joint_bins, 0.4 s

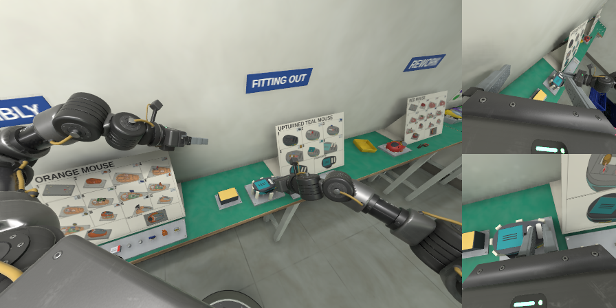R joints 64 23 -79 95 -38 -37 -91, 628 -10 82, 57 48 -67, 65 -76 1, 16. L joints 72 76 -51 141 -59 -22 -44, 503 310 321, 77 -37 -52, -31 -93 21, 110. Torso joints 719. Base. Camera 129 29 642, 70 26 -66, 35 -94 0

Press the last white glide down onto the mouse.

130 128 129 125 126 131 128 37 128 128 128 128 128 128 128 255 128 128 128 128
